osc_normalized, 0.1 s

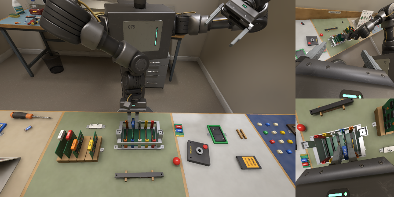R 523 -145 108, 38 -10 -92, -25 -97 0, 19. L 452 199 472, 26 -77 -58, -79 -51 33, 110. Base. Camera 873 -222 639, -66 26 -71, 29 95 7

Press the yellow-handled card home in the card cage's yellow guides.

[0.001, 0.001, 0.044, 0.000, 0.000, 0.000, 0.66, 0.000, 0.000, 0.000, 0.000, 0.000, 0.000, -1.00, 0.000, 0.000, 0.000]
